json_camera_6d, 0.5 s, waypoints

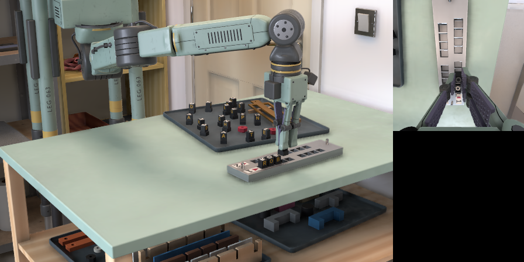R 193 18 1437, 2 95 31, 57 24 -78, 12. Base. Camera 534, -2 -95 -31
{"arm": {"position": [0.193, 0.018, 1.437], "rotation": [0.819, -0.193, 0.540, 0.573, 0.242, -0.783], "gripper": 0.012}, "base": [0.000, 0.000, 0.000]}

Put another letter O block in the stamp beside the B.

{"arm": {"position": [0.193, 0.040, 1.445], "rotation": [0.819, -0.193, 0.541, 0.574, 0.241, -0.782], "gripper": 0.009}, "base": [0.000, 0.000, 0.000]}
